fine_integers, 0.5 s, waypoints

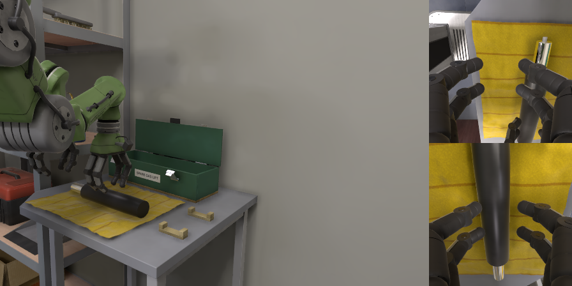R 378 -17 73, 1 0 -100, -100 -2 -1, 42, tips 19 -30 146, 18 29 146, -18 29 146, -18 -29 146. L 306 130 107, 0 0 -100, 100 1 0, 42, tips 18 29 147, 18 -29 146, -18 -29 146, -18 29 147. Base. Camera -120 -673 332, 84 53 -16, 54 -84 5
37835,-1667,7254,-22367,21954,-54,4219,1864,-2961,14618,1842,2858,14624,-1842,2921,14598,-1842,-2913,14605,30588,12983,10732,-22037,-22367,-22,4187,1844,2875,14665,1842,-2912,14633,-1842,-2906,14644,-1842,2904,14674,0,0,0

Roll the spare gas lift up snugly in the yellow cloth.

29963,-7477,6450,-22423,22016,-30,4129,1864,-2861,14618,1842,2875,14655,-1842,2931,14627,-1842,-2933,14638,28422,9889,6643,-22073,-22391,-25,4196,1844,2885,14663,1842,-2924,14627,-1842,-2918,14638,-1842,2915,14668,6,0,1
